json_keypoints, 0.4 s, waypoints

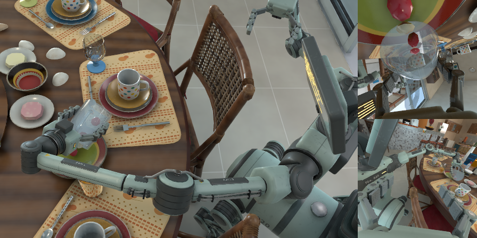R 371 -72 250, -31 90 -30, 95 32 -2, 116. L 623 431 93, 20 -88 -44, 98 20 6, 89. Camera 103 805 980, 30 -50 -81, -76 -64 11
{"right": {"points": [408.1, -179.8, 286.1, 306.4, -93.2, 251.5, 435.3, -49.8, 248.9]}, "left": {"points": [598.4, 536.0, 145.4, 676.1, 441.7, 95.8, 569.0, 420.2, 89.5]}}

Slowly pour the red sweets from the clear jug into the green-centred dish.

{"right": {"points": [407.8, -180.0, 286.2, 306.1, -93.4, 251.7, 435.0, -49.9, 249.1]}, "left": {"points": [597.2, 543.9, 139.6, 672.7, 446.5, 98.2, 575.3, 424.1, 94.2]}}
